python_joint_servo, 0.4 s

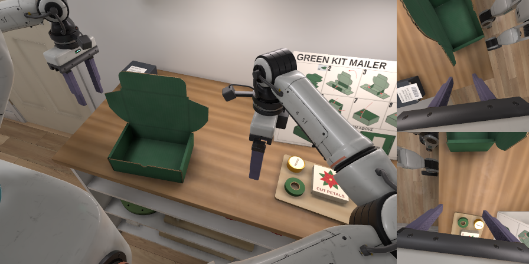R joints 99 57 -87 100 -87 103 -45, 459 -324 141, 0 -8 -100, 100 -5 0, 123. L joints 113 38 -102 87 -71 95 -53, 498 211 177, -3 0 -100, -98 17 2, 60. Torso joints 289. Base. Camera 57 -288 647, 63 21 -75, 31 -95 0
right.servo_j([1.731, 0.999, -1.513, 1.744, -1.510, 1.804, -0.778])
right.gripper.move(0.123)
left.servo_j([1.973, 0.668, -1.778, 1.512, -1.240, 1.651, -0.922])
left.gripper.move(0.060)
torso.move(0.289)
base.move(0.000, 0.000, 0.000)

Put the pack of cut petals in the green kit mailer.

right.servo_j([1.679, 1.110, -1.522, 1.472, -1.620, 1.756, -1.171])
left.servo_j([1.956, 0.674, -1.784, 1.418, -1.159, 1.623, -0.506])
